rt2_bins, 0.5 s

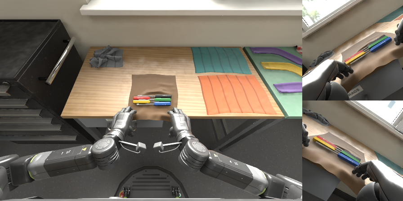R 352 -87 777, 36 14 -92, 93 -4 35, 90, tips 15 -6 124, 21 99 125, 4 100 125, -13 100 122, -28 99 105. L 355 83 776, 35 -17 -92, -93 4 -36, 90, tips 15 6 124, 21 -99 126, 4 -99 125, -13 -100 121, -28 -99 105. Base. Head 0 52. Camera 97 0 1338, 56 0 -83, 0 -100 0

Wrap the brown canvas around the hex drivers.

0 127 128 128 128 128 128 26 128 128 128 128 128 128 128 127 127 128 128 128 128 128 128 127 128 128 128 128 128 21 128 128 128 128 128 128 128 128 128 128 128 128 128 128 128 128 128 128 128 128
